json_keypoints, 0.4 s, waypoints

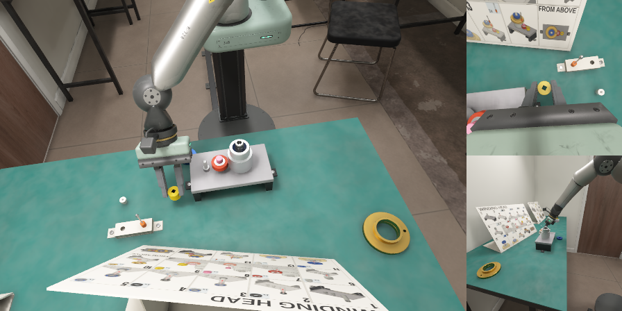R 687 -221 66, 50 -2 -86, -5 -100 0, 26. Base. Camera 1053 -98 643, -61 4 -80, 14 99 -6
{"arm": {"points": [626.8, -218.9, 169.8, 688.2, -198.3, 66.2, 686.1, -244.5, 66.1]}, "base": [0.0, 0.0, 0.000]}

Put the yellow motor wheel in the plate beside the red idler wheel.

{"arm": {"points": [615.4, -156.6, 219.4, 671.8, -179.0, 115.5, 661.5, -196.2, 115.5]}, "base": [0.0, 0.1, 0.000]}
